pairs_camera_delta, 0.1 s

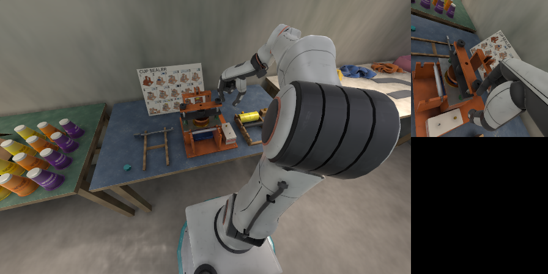R 113 -179 667, -2 62 78, -86 -41 30, 23, tips 22 34 176, 22 95 178, 9 62 106, -14 57 94, -31 55 84. Base. Head -15 50. Camera 658, 0 -64 -77

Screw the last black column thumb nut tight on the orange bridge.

position x=-2 y=+5 z=-4 rotation rx=-0.2 ry=-0.2 rz=-0.2 grip=+1 thumb thumb_x=-1 thumb_y=+0 thumb_z=+0 index index_x=+0 index_y=+4 index_z=+0 middle middle_x=+0 middle_y=+0 middle_z=+0 ring ring_x=+0 ring_y=+0 ring_z=+0 little little_x=+0 little_y=+0 little_z=+0 | base forward=+0 left=+0 turn_left=+0.0 | head pan=+0.1 tilt=-0.1
